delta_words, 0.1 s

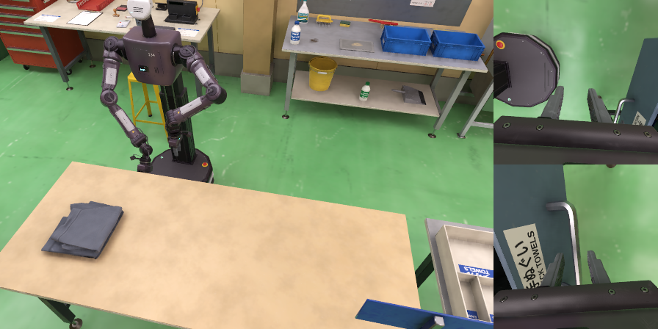R -621 1572 1360, -11 82 -57, 16 58 80, 36. L -411 1427 1488, -1 100 -5, -20 -6 -98, 37. Base. Camera 2217, 1 72 70, 100 -1 0

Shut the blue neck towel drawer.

R right 2 up 18 away 11 tipaway 0 L right 0
